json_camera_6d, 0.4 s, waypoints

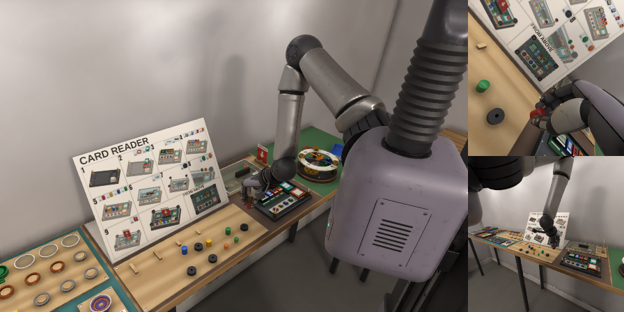R 48 146 1018, -6 85 52, -67 -42 61, 8, tips 13 29 105, 20 50 106, 5 50 105, -8 36 47. Base. Camera 724, 6 -85 -52
{"arm": {"position": [0.048, 0.146, 1.018], "rotation": [-0.736, 0.313, -0.601, -0.674, -0.419, 0.608], "gripper": 0.008, "thumb": [0.013, 0.029, 0.105], "index": [0.020, 0.050, 0.106], "middle": [0.005, 0.050, 0.105], "ring": [-0.008, 0.036, 0.047]}, "base": [0.000, 0.000, 0.000]}

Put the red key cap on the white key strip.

{"arm": {"position": [0.133, 0.136, 1.065], "rotation": [-0.742, 0.312, -0.594, -0.668, -0.424, 0.612], "gripper": 0.000, "thumb": [0.014, 0.041, 0.101], "index": [0.019, 0.044, 0.103], "middle": [0.005, 0.045, 0.103], "ring": [-0.008, 0.035, 0.048]}, "base": [0.000, 0.000, -0.001]}
